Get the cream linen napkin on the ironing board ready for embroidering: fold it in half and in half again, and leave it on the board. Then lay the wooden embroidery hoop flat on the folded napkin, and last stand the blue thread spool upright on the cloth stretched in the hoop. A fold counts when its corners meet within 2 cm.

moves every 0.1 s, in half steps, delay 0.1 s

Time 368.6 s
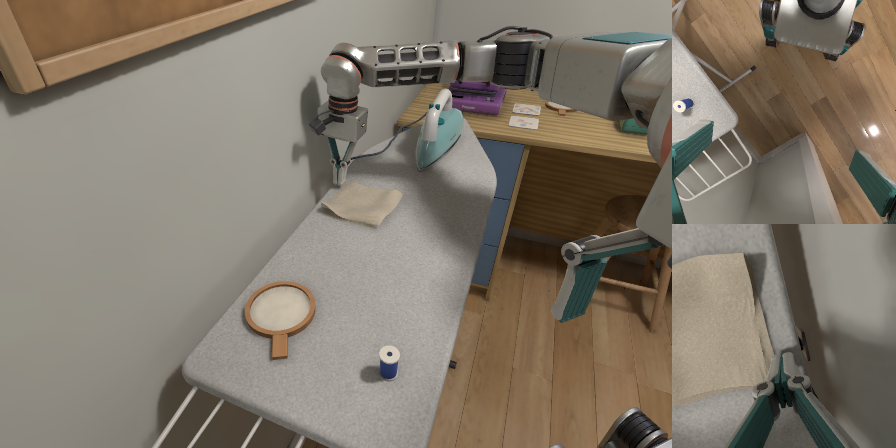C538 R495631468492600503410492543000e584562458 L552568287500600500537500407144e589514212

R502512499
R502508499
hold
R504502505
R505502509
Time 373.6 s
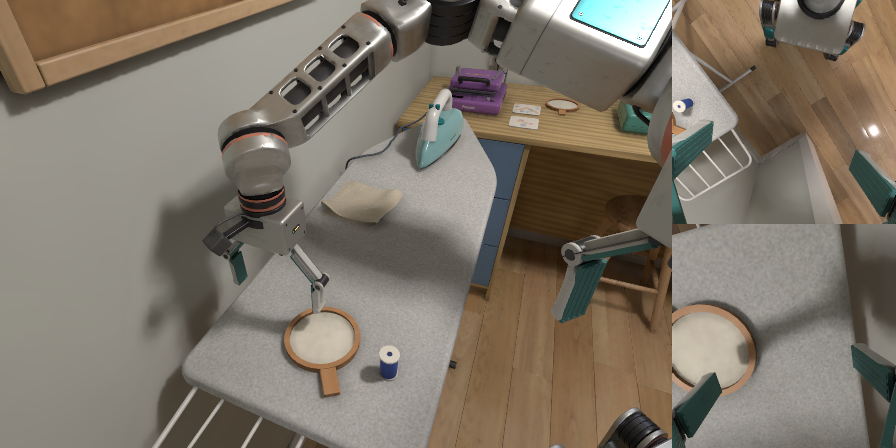C538 R471626368499600500410500543139e536527410 L552568287500600500537500407144e589514212

R514500489500490500500
R527500476500478500500
R539500466500468500500
R544498462500462500500
R547498460499460498500
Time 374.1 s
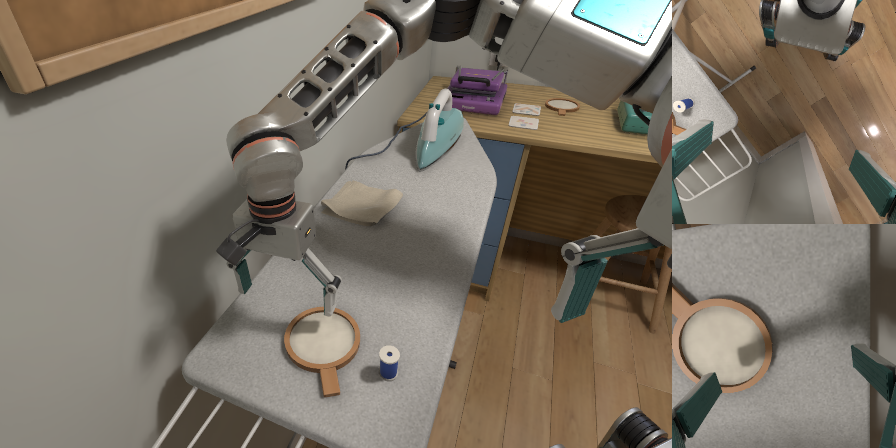C538 R475626364499600500405499530139e536525411 L552568287500600500537500407144e589514212

R549500458500460497500
R547500457500460497500
R544504459500460500500
R538518467500468500500e497504497
R530534476499478498500e493518498
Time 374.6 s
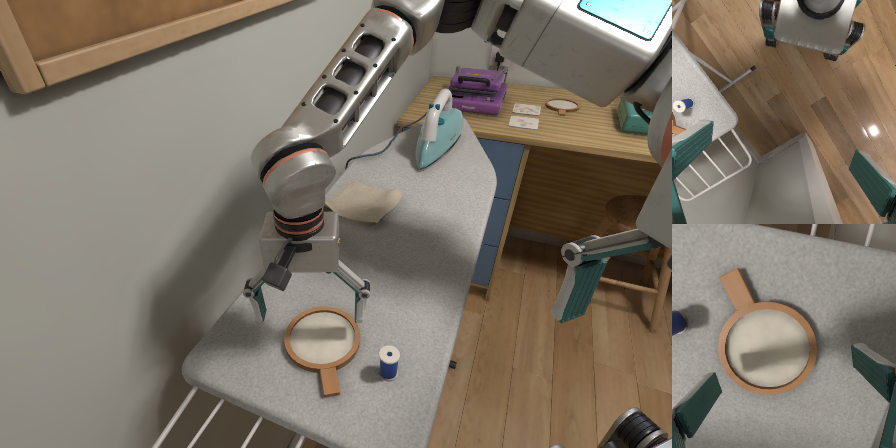C538 R486626355500600500400500500139e537522410 L552568287500600500537500407144e589514212

R517542486499488498500
R505542493
R502528499
R500514500
hold
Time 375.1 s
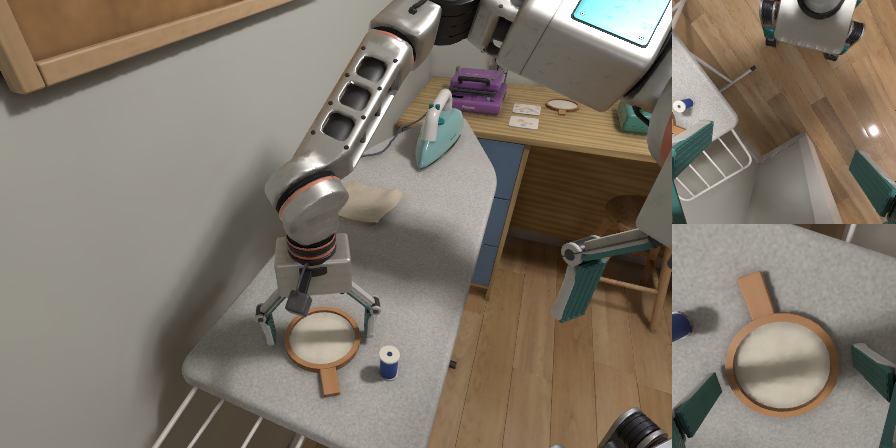C538 R488633352500600500400500493139e535526409 L552568287500600500537500407144e589514212

R500500500500500500483
hold
hold
R500500500
hold
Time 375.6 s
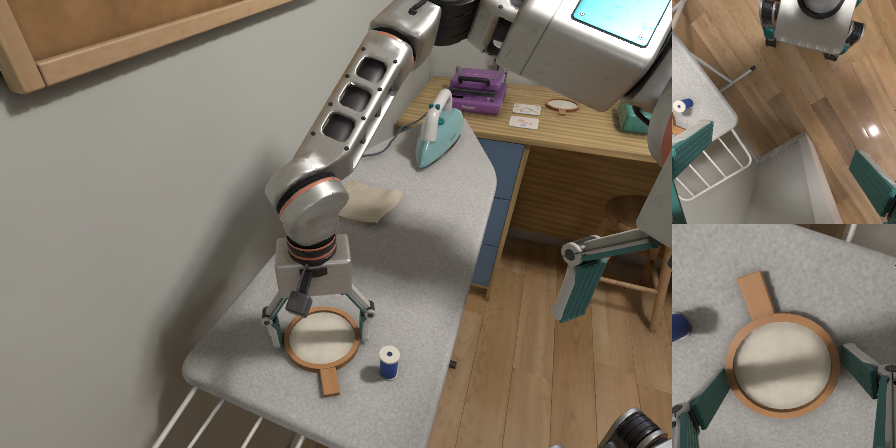C538 R488634352500600500400500493122e535526409 L552568287500600500537500407144e589514212

hold
R500500500500500500483
hold
hold
hold
